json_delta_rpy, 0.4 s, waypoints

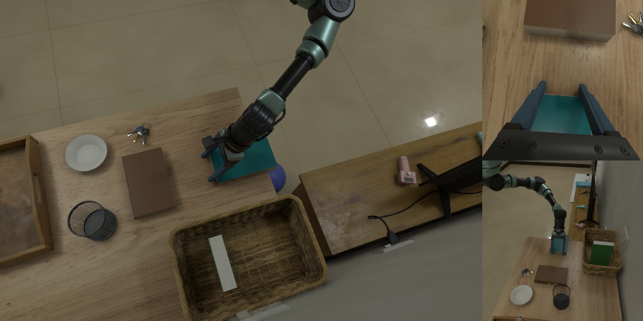R 431 -125 25, 0 -47 -88, -100 0 0, 60. Camera 716 -189 817, -32 18 -93, 31 95 8

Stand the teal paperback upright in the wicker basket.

{"arm": {"position": {"x": 1.2, "y": 35.0, "z": 16.1}, "rotation": {"roll": -0.4, "pitch": 1.0, "yaw": 2.2}}}
